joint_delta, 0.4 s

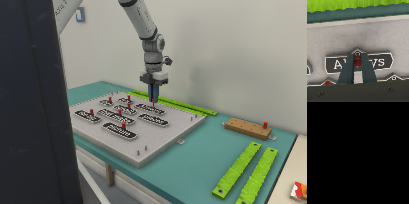R joints 65 41 95 0 44 11, 304 -524 863, 0 0 -100, -97 -23 0, 12. Torso joints 482. Base. Camera -386 -16 1183, 75 -55 -36, -59 -81 0

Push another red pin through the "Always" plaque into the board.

R500517501500482500488 B500500500
